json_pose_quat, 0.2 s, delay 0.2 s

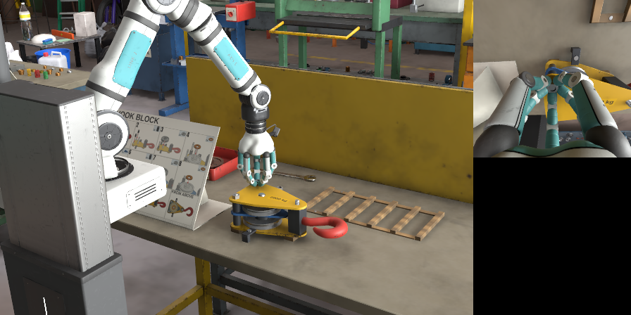R 485 -155 115, 0 0 -100, -83 -57 0, 15, tips 0 -16 146, 16 -6 146, 10 12 146, -9 12 146, -14 -4 146. Base. Camera -907 -1144 833, 74 57 -35, 59 -80 -4
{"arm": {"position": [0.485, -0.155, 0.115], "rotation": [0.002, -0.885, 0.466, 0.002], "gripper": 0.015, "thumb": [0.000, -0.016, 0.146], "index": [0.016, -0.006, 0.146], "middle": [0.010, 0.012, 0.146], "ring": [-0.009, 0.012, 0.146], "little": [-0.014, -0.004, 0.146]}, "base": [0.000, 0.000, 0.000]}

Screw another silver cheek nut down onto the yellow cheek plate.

{"arm": {"position": [0.486, -0.156, 0.115], "rotation": [0.001, -0.660, 0.751, 0.002], "gripper": 0.001, "thumb": [0.000, -0.008, 0.142], "index": [0.005, -0.002, 0.140], "middle": [0.004, 0.002, 0.140], "ring": [-0.003, 0.005, 0.140], "little": [-0.006, -0.003, 0.141]}}
